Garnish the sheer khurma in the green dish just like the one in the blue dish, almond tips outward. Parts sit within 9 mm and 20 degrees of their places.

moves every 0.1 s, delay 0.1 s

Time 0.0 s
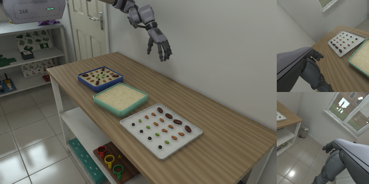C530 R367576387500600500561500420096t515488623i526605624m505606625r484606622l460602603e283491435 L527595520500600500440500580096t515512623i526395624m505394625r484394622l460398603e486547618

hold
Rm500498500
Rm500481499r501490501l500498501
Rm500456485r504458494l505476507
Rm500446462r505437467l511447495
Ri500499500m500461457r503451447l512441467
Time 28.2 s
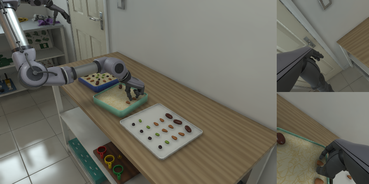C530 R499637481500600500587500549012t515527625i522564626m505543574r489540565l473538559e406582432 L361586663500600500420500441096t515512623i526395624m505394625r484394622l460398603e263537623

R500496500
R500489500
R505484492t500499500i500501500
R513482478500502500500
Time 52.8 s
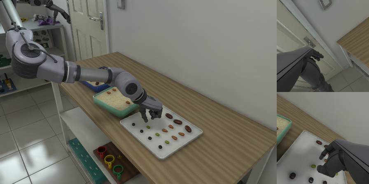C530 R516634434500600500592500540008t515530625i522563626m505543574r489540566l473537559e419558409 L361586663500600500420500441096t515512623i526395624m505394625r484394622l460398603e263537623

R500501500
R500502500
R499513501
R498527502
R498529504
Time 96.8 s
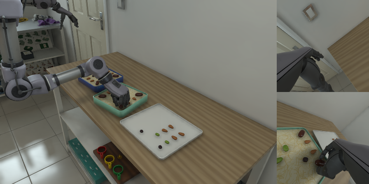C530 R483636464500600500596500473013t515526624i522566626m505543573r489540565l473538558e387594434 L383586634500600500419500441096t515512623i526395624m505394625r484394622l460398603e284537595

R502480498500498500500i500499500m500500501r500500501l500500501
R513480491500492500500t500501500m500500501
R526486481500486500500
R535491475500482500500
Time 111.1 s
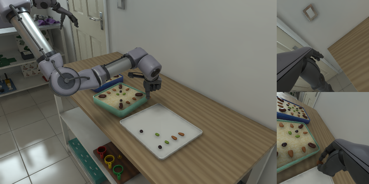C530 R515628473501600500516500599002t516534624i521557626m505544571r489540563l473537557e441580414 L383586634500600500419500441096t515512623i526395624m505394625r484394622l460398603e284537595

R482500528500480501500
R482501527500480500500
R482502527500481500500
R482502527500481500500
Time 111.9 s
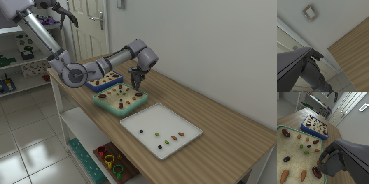C530 R500630495500600501460499592002t516534624i521557626m505544571r489540563l473537557e441584440 L383586634500600500419500441096t515512623i526395624m505394625r484394622l460398603e284537595

hold
hold
hold
R500506500
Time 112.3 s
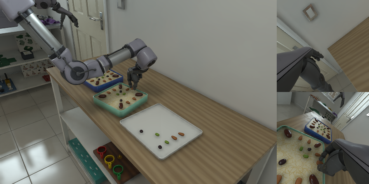C530 R497631499500600501451500587002t516533625i521557626m505544571r489540563l473537557e440584445 L383586634500600500419500441096t515512623i526395624m505394625r484394622l460398603e284537595

R501512500499500500500t500503499
R500513500
R500510500i500498499
R500507500t500501500i500499500
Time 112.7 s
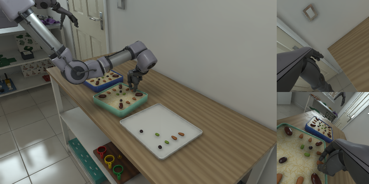C530 R498635499500600500451500587002t515534624i521557626m505544571r489540563l473537557e440584446 L383586634500600500419500441096t515512623i526395624m505394625r484394622l460398603e284537595

Rt500499500i500501500
hold
R500500500t500498500i500501500
Ri500501500
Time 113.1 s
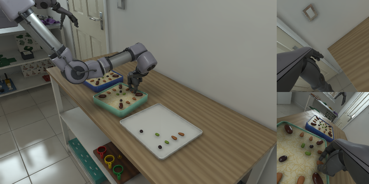C530 R498637499500600500451500587003t515533624i521558626m505544571r489540563l473537557e440584447 L383586634500600500419500441096t515512623i526395624m505394625r484394622l460398603e284537595

Rt500497500i500504500
Rt500497500i500505500m500500502r500500502l500500501
Rt500498500l500500502
Rm500500502r500500502
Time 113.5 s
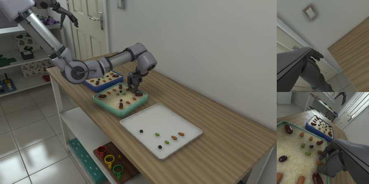C530 R498637499500600500451500587008t515530624i522562626m505543571r489540564l473537557e440584447 L383586634500600500419500441096t515512623i526395624m505394625r484394622l460398603e284537595

hold
R500498500m500500501r500500501
R500492500
R501485497500502500500t500499500i500501500
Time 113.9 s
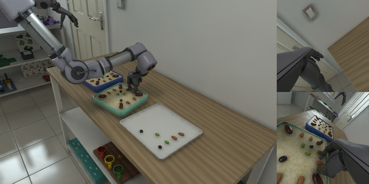C530 R497636499500600500451500587009t515529624i522564626m505543574r489540566l473537559e440584446 L383586634500600500419500441096t515512623i526395624m505394625r484394622l460398603e284537595

R507483487500509500500
R513484475500516500500t500499500i500501500
R517488468500519500500
R518493467500520500500
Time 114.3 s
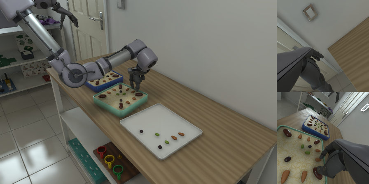C530 R501629492500600500465500594011t515528624i522565626m505543574r489540566l473537559e440584439 L383586634500600500419500441096t515512623i526395624m505394625r484394622l460398603e284537595

R519497466501520500500
R519499465501520500500
R518499466500520500500
R518500466500520500500
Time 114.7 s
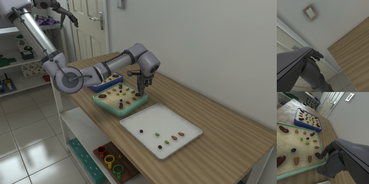C530 R509628478500600500493500600011t515528624i522565626m505543574r489540566l473537559e441582422 L383586634500600500419500441096t515512623i526395624m505394625r484394622l460398603e284537595

R518500466500520500500
R519500465500520500500
R519500467500519499500
R519501467500520499500
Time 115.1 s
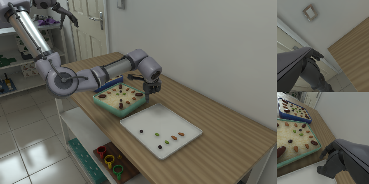C530 R516628464499600500521500598011t515528624i522565626m505543574r489540566l473537559e441577407 L383586634500600500419500441096t515512623i526395624m505394625r484394622l460398603e284537595

R518501466500520500500
R518500465500520500500
R518500466500519499500
R519500466500520499500
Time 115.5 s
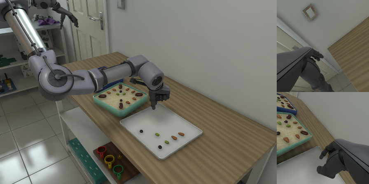C530 R524628450500600500548500588011t515528624i522565626m505543574r489540566l473537559e441571396 L383586634500600500419500441096t515512623i526395624m505394625r484394622l460398603e284537595

R518500467500520500500
R518501467500520500500
R518502466499520500500
R519503466499520500500
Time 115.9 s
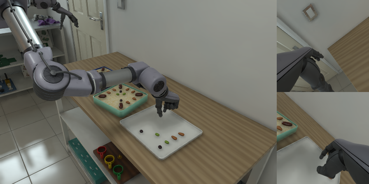C530 R531628436500600500571500570011t515528624i522565626m505543574r489540566l473537559e441566390 L383586634500600500419500441096t515512623i526395624m505394625r484394622l460398603e284537595

R519504466500520499500
R518508467500520499500
R516513470499519500500
R513515476499516500500
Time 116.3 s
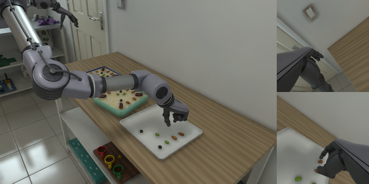C530 R539631422500600500588500547011t515528624i522565626m505543574r489540566l473537559e441564389 L383586634500600500419500441096t515512623i526395624m505394625r484394622l460398603e284537595

R508510486500510499500
hold
hold
hold
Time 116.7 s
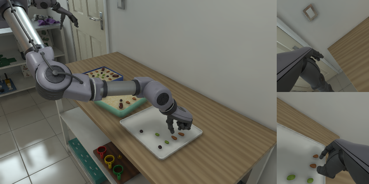C530 R542634417500600500593500536011t515528624i522565626m505543574r489540566l473537559e442567391 L383586634500600500419500441096t515512623i526395624m505394625r484394622l460398603e284537595

hold
R500503501
R499515502500498500500
R499528503500497501500
R498527503
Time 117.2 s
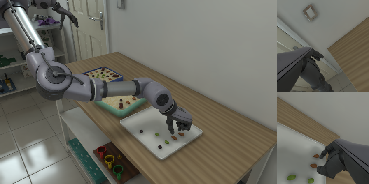C530 R542636417500600500593500537011t515528624i522565626m505543574r489540566l473537559e442568393 L383586634500600500419500441096t515512623i526395624m505394625r484394622l460398603e284537595

R499517502t500502500i500498500
R500507499t500505500i499495500
Rt500505500i499495500
R500501500t500505500i499494500
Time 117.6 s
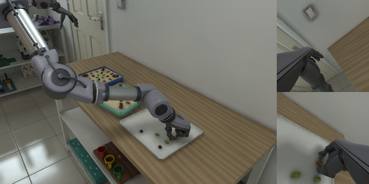C530 R541644418499600500592500539008t515530624i522563626m505543574r489540566l473537559e443571399 L383586634500600500419500441096t515512623i526395624m505394625r484394622l460398603e284537595

Rt500504500i499494500
Rt500504500i499494500
Rt500501500i500497499
Rt501503499i500496498m500500499r500500499l500500499
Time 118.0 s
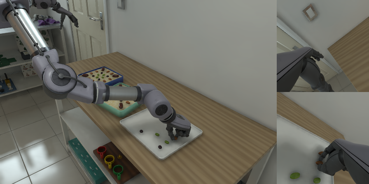C530 R542644418500600500592500539001t515534625i521558627m505543574r489540566l473537559e443571399 L383586634500600500419500441096t515512623i526395624m505394625r484394622l460398603e284537595

Ri500497498m500500498r500500498
R499500500t501503499l500500498
R500494500m500500498r500500498
R499485500500498499500
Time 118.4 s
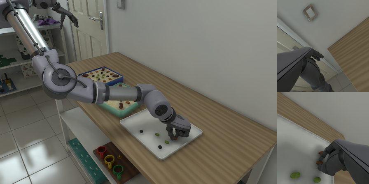C530 R541644418499600500592501539001t515534624i521557626m505543572r489540564l473538558e442571399 L383586634500600500419500441096t515512623i526395624m505394625r484394622l460398603e284537595

R494475505500492499500
R487470510500485500500
R480472517500481501500
R474477521500480500500
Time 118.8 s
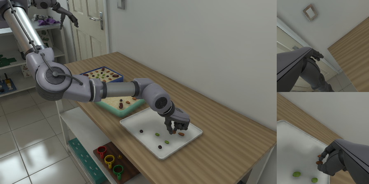C530 R539636420500600500588500548001t515534624i521557626m505543571r489540563l473537557e441567391 L383586634500600500419500441096t515512623i526395624m505394625r484394622l460398603e284537595

R470485524500480500500
R468491526500480501500
R467495527501480501500
R467498527501480501500
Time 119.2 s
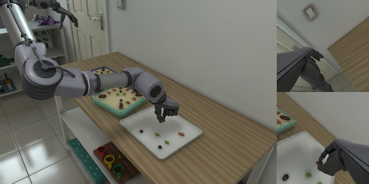C530 R527628429501600499571500571001t515534624i521557626m505543571r489540563l473537557e438559381 L383586634500600500419500441096t515512623i526395624m505394625r484394622l460398603e284537595

R467499526501480501500
R468500527501480501500
R467500527500480500500
R468500527500480500500
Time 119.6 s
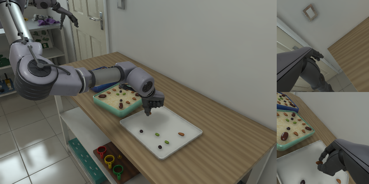C530 R514628440500600500548500588001t515534624i521557626m505543571r489540563l473537557e436558379 L383586634500600500419500441096t515512623i526395624m505394625r484394622l460398603e284537595

R468500527500480501500
R468500526501480501500
R468500526501480500500
R467500526500480500500
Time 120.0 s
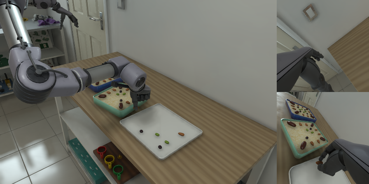C530 R500628451500600499521500598001t515534624i521557626m505543571r489540563l473537557e433563381 L383586634500600500419500441096t515512623i526395624m505394625r484394622l460398603e284537595

R468500527500481501500
R469500526500481501500
R468500526500480501500
R468501526500480501500
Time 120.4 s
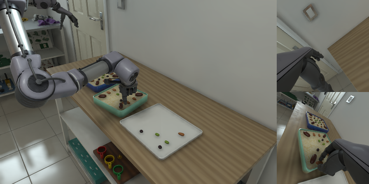C530 R487628462501600500493500600001t515534624i521557626m505543571r489540563l473537557e428572388 L383586634500600500419500441096t515512623i526395624m505394625r484394622l460398603e284537595

R469502526500481500500
R469504526500481500500
R470506524500482501500
R473508522500483501500
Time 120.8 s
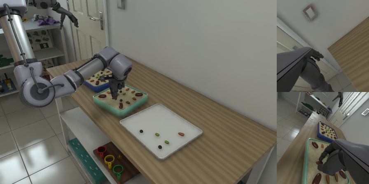C530 R474629473501600500466500594001t515534624i521557626m505543571r489540563l473537557e422583402 L383586634500600500419500441096t515512623i526395624m505394625r484394622l460398603e284537595

R484506513500489500500
hold
hold
hold
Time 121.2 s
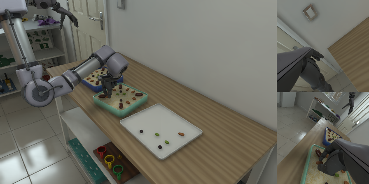C530 R467631479501600500450500587001t515534624i521557626m505543571r489540563l473537557e416589413 L383586634500600500419500441096t515512623i526395624m505394625r484394622l460398603e284537595

R500506501
R500512501500501501500
R500513501
R500511500t500502499i500498499
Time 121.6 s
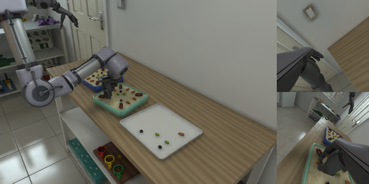C530 R467633479500600500451500587001t515534624i521557626m505543571r489540563l473537557e416590414 L383586634500600500419500441096t515512623i526395624m505394625r484394622l460398603e284537595

R500507499t500501500i500499500
Rt500499500i500501500
hold
Rt500499500i500501500
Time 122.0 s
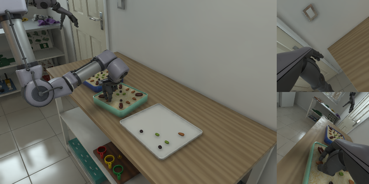C530 R467637479500600500451500587002t515534625i521558626m505543571r489540563l473537557e415590415 L383586634500600500419500441096t515512623i526395624m505394625r484394622l460398603e284537595

Rt500499500i500501500
Rt500497500i500503500
Rt500496500i500505500m500500501r500500501l500500501
Rm500500502r500500502
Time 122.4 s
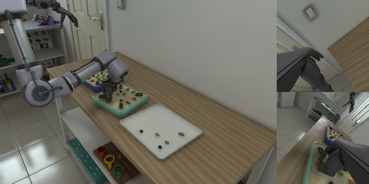C530 R467637479500600500451500587005t515532624i522560626m505543571r489540563l473537557e415590415 L383586634500600500419500441096t515512623i526395624m505394625r484394622l460398603e284537595

Rm500500502r500500502l500500502
Rm500500502r500500502
hold
R500498500
R500491500
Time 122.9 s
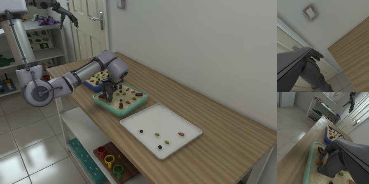C530 R467637479500600500451500587009t515529624i522564626m505543574r489540566l473537559e415590415 L383586634500600500419500441096t515512623i526395624m505394625r484394622l460398603e284537595

R506484497499503500500t500499500i500501500
R519481488499509500500
R532483479500516500500i500501500
R539489473500519500500
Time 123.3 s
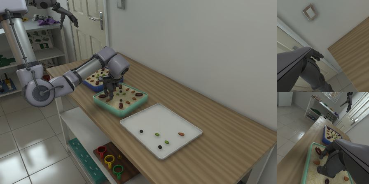C530 R470631477500600499456500590010t515528624i522564626m505543574r489540566l473537559e419588410 L383586635500600500419500441096t515512623i526395624m505394625r484394622l460398603e284537595

R541494472501520500500
R543498472501521500500
R543499472500520499500
R543500471500521499500
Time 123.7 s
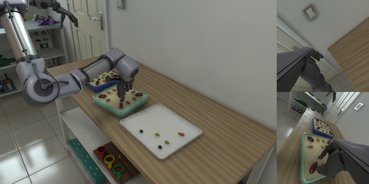C530 R486628466499600500483500599011t514528624i522565626m505543574r489540566l473537559e429576394 L383586634500600500419500441096t515512623i526395624m505394625r484394622l460398603e284537595

R543500471500521499500
R543501471500521500500
R543500472500520500500
R542500472500520499500
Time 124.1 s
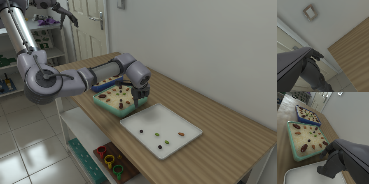C530 R504628454499600500513500599011t514528624i522565626m505543574r489540566l473537559e436567388 L383586634500600500419500441096t515512623i526395624m505394625r484394622l460398603e284537595

R543500471500520499500
R543500472500520499500
R543501472499520500500
R542502472499520500500
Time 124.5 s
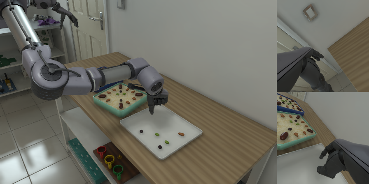C530 R522628442499600501541500591011t514528624i522565626m505543574r489540566l473537559e441564388 L383586634500600500419500441096t515512623i526395624m505394625r484394622l460398603e284537595

R542503473499521499500
R542505473499521499500
R540509474500520499500
R536514477500518499500
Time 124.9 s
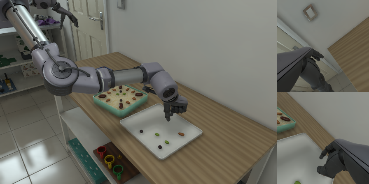C530 R539629430499600500565500576011t514528624i522565626m505543574r489540566l473537559e448564395 L383586634500600500419500441096t515512623i526395624m505394625r484394622l460398603e284537595

R525516484499513500500
R512511493499507500500
hold
hold
